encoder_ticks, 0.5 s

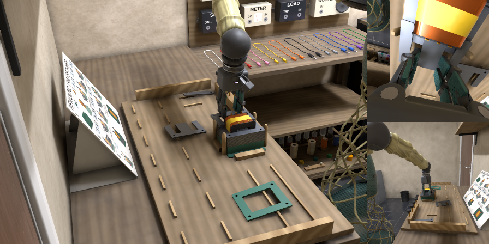R joints 112 41 58 112 97 76 -11, 678 -184 101, -3 -14 -99, 97 -24 0, 39. Torso joints 622. Camera 1353 738 728, -41 -76 -51, -86 50 -5
3321,2514,2703,3323,3156,2915,1926,39,622

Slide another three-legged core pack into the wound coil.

3315,2486,2710,3310,3165,2911,1939,29,622
